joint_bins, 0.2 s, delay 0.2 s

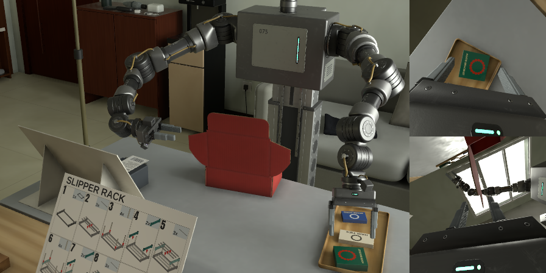R joints 63 43 -83 65 -30 73 49, 564 -206 957, -14 99 0, -98 -14 15, 45. L joints 89 32 -124 50 -44 1 -41, 739 464 858, 41 16 -90, 37 -93 0, 100. Torso joints 743. Base. Camera 2063 701 1684, -82 -43 -39, -47 88 1

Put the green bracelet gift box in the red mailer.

128 128 128 128 128 128 128 105 128 128 128 128 128 128 128 232 128 128 128 128
